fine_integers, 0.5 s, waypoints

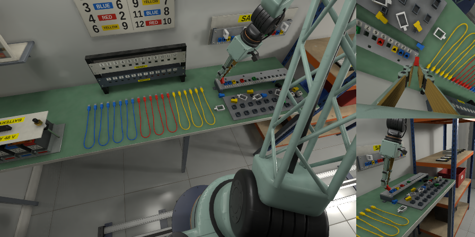R 670 -192 967, 21 21 -95, -40 91 11, 16. Base. Camera 48 195 1579, 53 -12 -84, -22 -98 0
67028,-19228,96734,-5756,28193,2473,1626,0,0,0

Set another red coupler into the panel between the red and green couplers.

66120,-28353,99368,-2583,23306,1545,14,-1,-8,0
